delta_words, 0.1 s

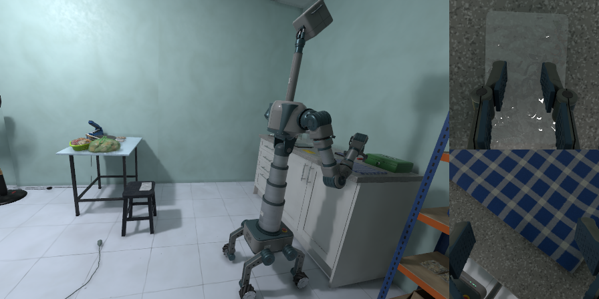R 930 296 1242, 41 71 57, 81 0 -59, 96. L 958 355 1603, 48 86 16, 32 0 -95, 35. Base. Camera 584, 2 25 97, 100 -9 0

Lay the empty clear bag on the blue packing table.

R right 0 tipaway 0 L right 1 down 12 away 1 tipaway 0 B500500500
